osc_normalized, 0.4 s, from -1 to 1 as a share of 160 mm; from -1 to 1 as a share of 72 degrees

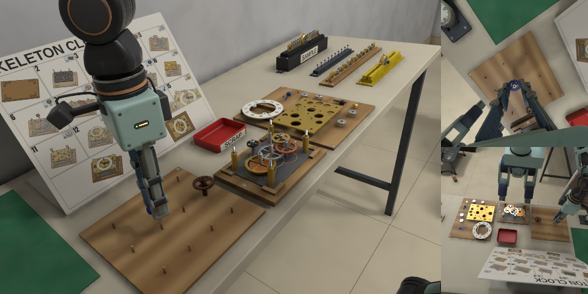R 490 249 65, 0 0 -100, 95 -31 0, 27. Base. Camera 130 451 396, 60 -60 -53, -75 -65 -11

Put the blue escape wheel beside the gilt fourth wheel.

[-0.032, -0.422, 0.195, 0.000, 0.000, 0.000, 0.69, 0.000, 0.000, 0.000]
